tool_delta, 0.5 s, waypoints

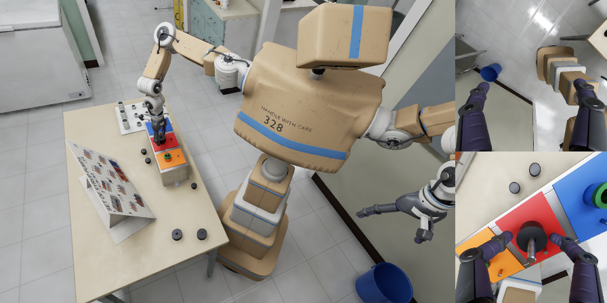R -241 925 806, 0 100 0, 17 0 98, 56, tips 0 -37 146, 0 36 146. L 489 577 245, 0 100 0, -90 0 43, 126, tips 0 74 146, 0 -74 147. Base. Camera 1093, 8 78 63, 100 -10 0

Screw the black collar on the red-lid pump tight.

R500500500500500412485t500509500i500493500 L500500500500500500500t500500500 B500500500
